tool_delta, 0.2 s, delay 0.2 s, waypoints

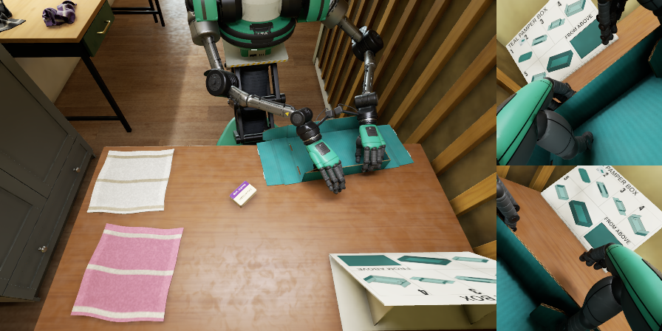R 266 717 421, 17 94 -29, 50 -34 -79, 96, tips 16 -12 122, 21 106 124, 4 106 125, -13 107 122, -28 104 102. L 405 748 496, 0 91 -41, -4 41 91, 42, tips 16 -23 123, 21 -82 125, 4 -79 125, -12 -75 122, -27 -88 109. Base. Camera 774, 0 84 55, 100 0 0

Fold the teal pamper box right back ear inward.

R500504502500500500500t500504501i500500500m500500501 L499505511499500499507t500508501i500502500m500500500r500501500l499499499 B499500500
